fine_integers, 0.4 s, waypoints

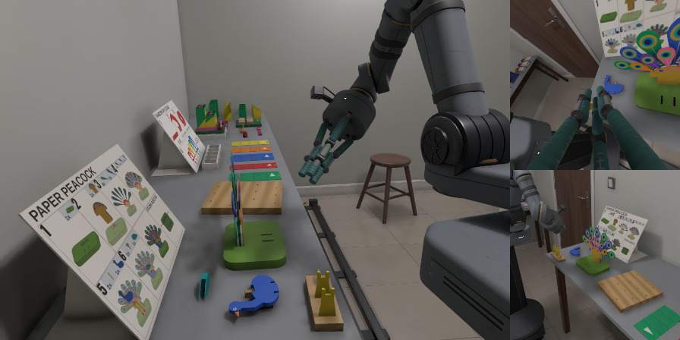R 362 274 241, -44 70 -56, 80 59 10, 14. Base. Camera -261 521 476, 93 -20 -32, -22 -97 -4
36201,27369,24081,-9616,-20260,-6349,1394,0,0,0

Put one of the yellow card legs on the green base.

36285,27362,24058,-9577,-20230,-6324,1391,-8971,1594,-1130
